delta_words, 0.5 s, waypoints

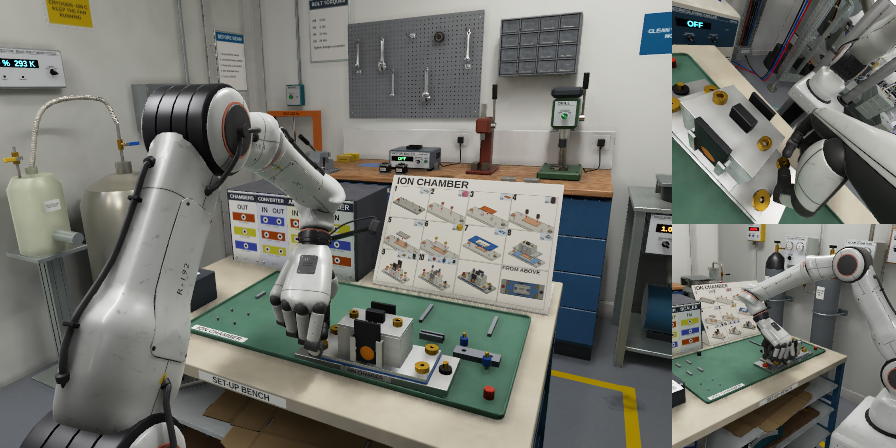R -42 461 787, 2 100 6, -22 7 -97, 7, tips 20 46 154, 26 84 154, 9 64 89, -14 61 80, -31 59 72. Base. Camera 491, -1 27 96, 100 3 0

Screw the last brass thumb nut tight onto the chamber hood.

R right 0 ccw 2 close 1t500500500i500501500m500499501r500500500l501500500 B500500500
